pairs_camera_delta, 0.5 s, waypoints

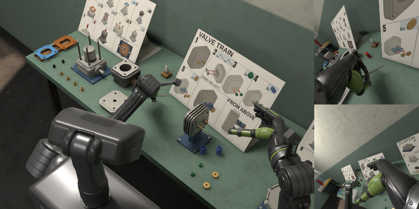R 231 38 984, -72 -31 62, 68 -52 52, 96, tips 15 -12 123, 21 106 124, 4 106 125, -13 107 122, -28 104 102. L -15 -31 1537, 6 61 79, 15 78 -61, 0, tips 18 -37 106, 19 -52 108, 6 -45 65, -10 -42 58, -21 -42 52. Base. Camera 1127, 0 -70 -71

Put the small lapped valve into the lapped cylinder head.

R: position x=+0 y=+0 z=+0 | L: position x=+43 y=+6 z=-51 rotation rx=+12.9 ry=+25.7 rz=+17.0 grip=+1 thumb thumb_x=+0 thumb_y=-3 thumb_z=-2 index index_x=+1 index_y=+4 index_z=-3 middle middle_x=+0 middle_y=+0 middle_z=+0 ring ring_x=+0 ring_y=+1 ring_z=+1 little little_x=+1 little_y=+0 little_z=+0 | base forward=+0 left=+0 turn_left=+0.0
